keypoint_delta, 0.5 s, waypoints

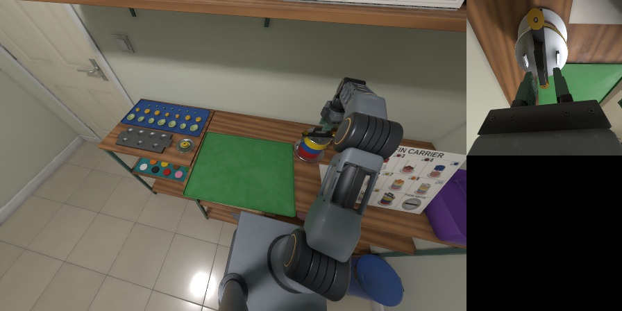R 439 528 538, 0 100 0, 0 0 -100, 32. Base. Head 14 55. Camera 744, 0 82 57, 100 0 0

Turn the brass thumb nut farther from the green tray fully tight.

R528500494469500489535500513 B500500500
